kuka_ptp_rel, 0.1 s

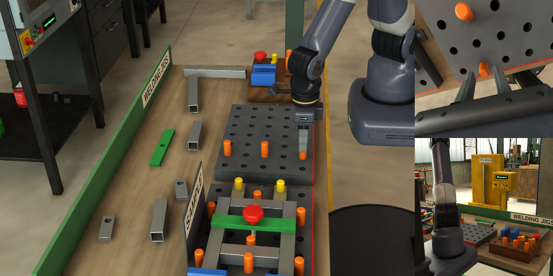R joints -48 33 106 0 41 49, 307 278 85, 0 -1 -100, -1 -100 1, 35. Torso joints 526. Base. Camera 315 1428 842, 17 -82 -54, -98 -17 -6

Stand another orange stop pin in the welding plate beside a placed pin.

PTP_REL {A1 0.47, A2 -2.35, A3 0.19, A4 0.00, A5 2.16, A6 -0.47}
